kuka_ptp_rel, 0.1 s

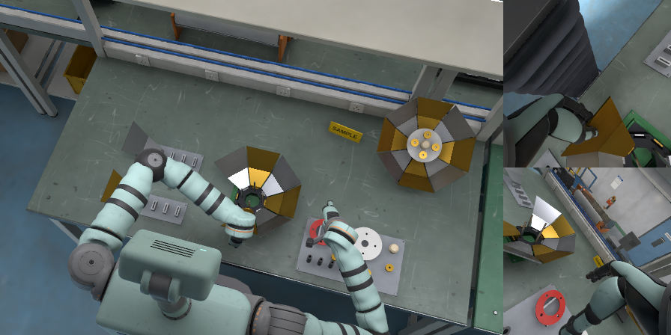R joints 7 54 -4 131 76 -95 52, 393 -295 202, 0 0 -100, 97 25 0, 81, tips 13 -10 103, 17 85 106, 3 88 105. L joints 90 15 -97 104 -128 86 83, 330 -43 135, 66 1 -75, 75 -7 66, 0, tips 13 -33 105, 20 -45 104, 5 -44 105. Torso joints 334. Base. Camera -142 -235 1718, 39 12 -91, 27 -96 -1

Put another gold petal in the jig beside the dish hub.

L: PTP_REL {A1 -0.18, A2 -0.11, A3 -0.13, A4 -0.20, A5 -0.12, A6 -0.12, A7 -0.01}
